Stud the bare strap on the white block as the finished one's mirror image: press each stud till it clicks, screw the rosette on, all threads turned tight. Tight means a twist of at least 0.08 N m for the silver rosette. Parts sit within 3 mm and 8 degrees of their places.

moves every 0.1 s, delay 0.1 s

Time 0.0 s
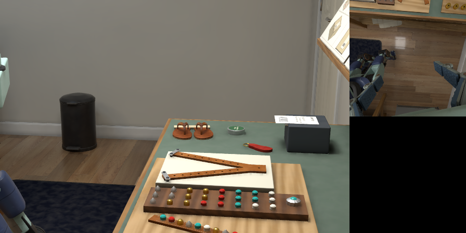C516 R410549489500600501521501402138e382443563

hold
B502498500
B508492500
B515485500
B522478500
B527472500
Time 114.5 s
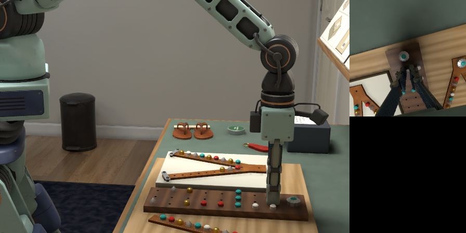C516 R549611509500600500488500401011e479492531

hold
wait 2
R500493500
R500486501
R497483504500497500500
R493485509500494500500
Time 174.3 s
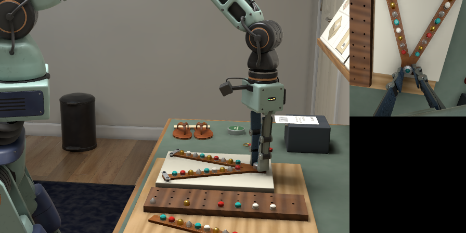C516 R548609550500600500471500596027e485484579

hold
hold
hold
R500501500500498500500
R500501500500489500500
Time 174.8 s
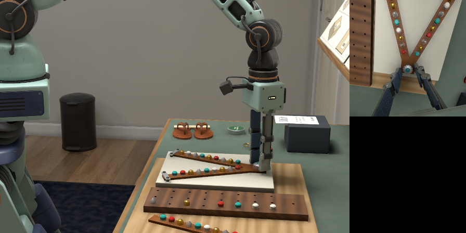C516 R548608550500600500470500595038e485483579

R499501500499477500500
R500500500499464500500
R500500500500453500500e497494481
R500500499500449500500
R500500499500448500500
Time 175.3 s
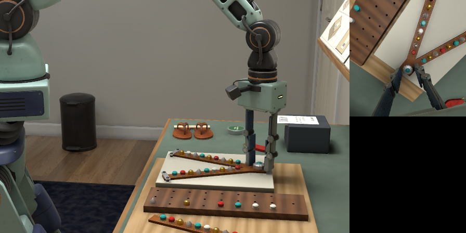C516 R548608550500600500415500553038e484481572

R500500501500449501500
R500499500499448501500
R500500500499449500500
R500500500500448500500
R500500500500448501500
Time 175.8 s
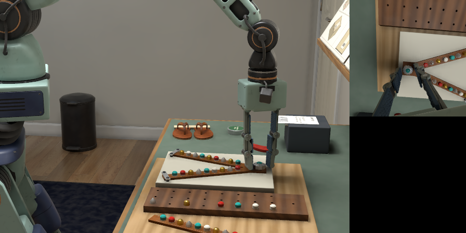C516 R548608550500600499409500459038e483480563

R501500500500449501500
R500500500500448500500e497500478
R499500500500448500500
R500500500500449500500
R500501500500449501500
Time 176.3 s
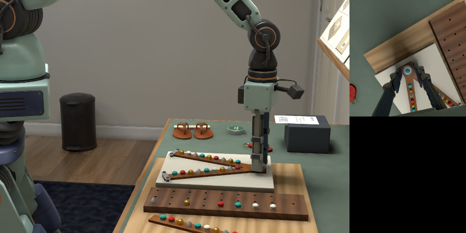C516 R548608550500600500483500401038e481480553

R500500499499448501500
R500500500499448500500
R500500501500448500500
R500500500500448500500
R500500499500448500500
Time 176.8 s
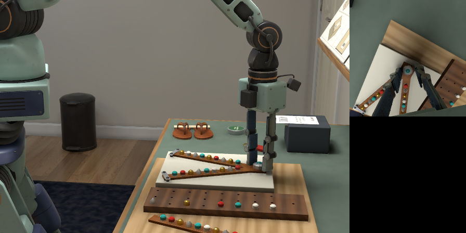C516 R548608550500600500572500431038e480482544

R499500500500448501500
R500501500499449501500e497509482
R500501500499448500500
R500500500500448500500
R500500500500448500500
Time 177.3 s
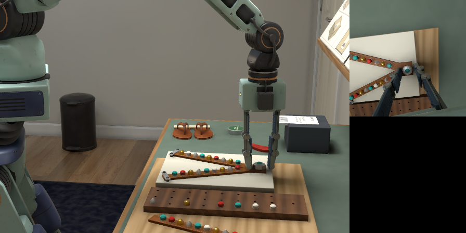C516 R548608550500600500598500522038e478486535

R500500500500448500500
R499500501500450501500
R500500500500460500500
R501500500500471500500
R500501500500484500500
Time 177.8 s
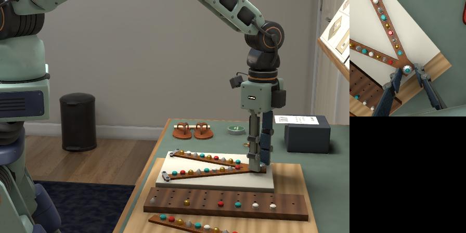C516 R548608550500600500551500586038e477490528

hold
hold
R500500500500501500462
hold
hold
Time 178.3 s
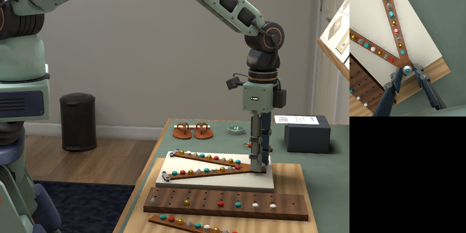C516 R548609550500600500547500588027e477491528

hold
hold
hold
R500499500500511500500
R500499500500523500500
R500499501500536500500e501494507
